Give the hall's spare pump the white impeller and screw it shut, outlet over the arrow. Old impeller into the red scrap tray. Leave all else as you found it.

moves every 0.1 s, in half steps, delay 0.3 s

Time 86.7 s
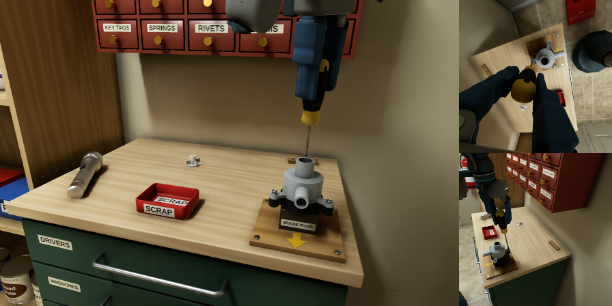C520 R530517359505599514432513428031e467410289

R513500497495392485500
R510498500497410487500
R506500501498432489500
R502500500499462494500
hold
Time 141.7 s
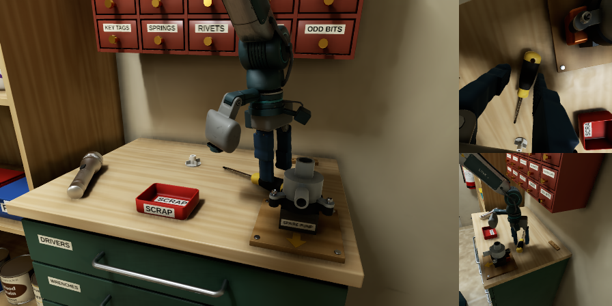C520 R522564387510599502430509429045e473444320

R498480489500508500500
R501464478502518502500
R504440456503542505500
R508420436503564507500
R510412420502576509500
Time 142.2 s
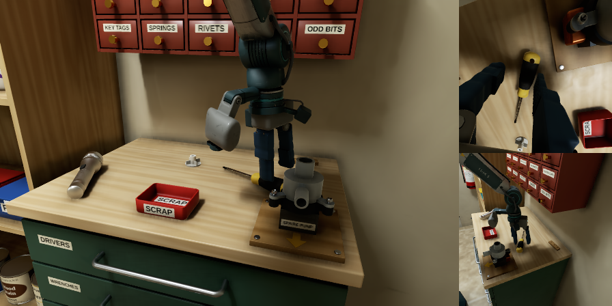C520 R522563386510599502428509431055e473443319

R510416412502580509500
R510426410502582509500
R509436414500580508500
R507456434498560508500
R504476456499536506500
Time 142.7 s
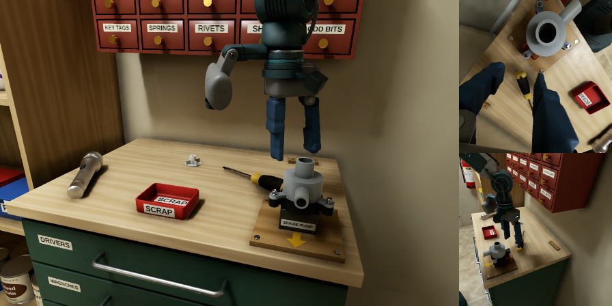C520 R524545370505600501402505480055e472426306

R501492480498516502500
R500494492498506500500
hold
hold
hold
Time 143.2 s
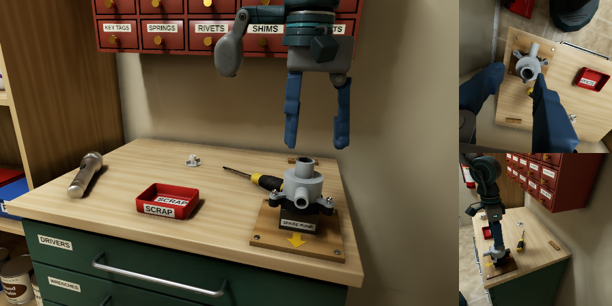C520 R527535355500600500404500526055e472418297

R498512498500500500487
R497528497
R497542497
R497546497
R499536496
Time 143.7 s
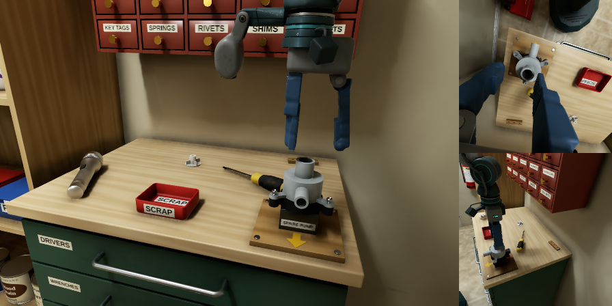C520 R527538355500600499404500527053e473419298

R499520496
R501506496
R501498496
R503496497
hold
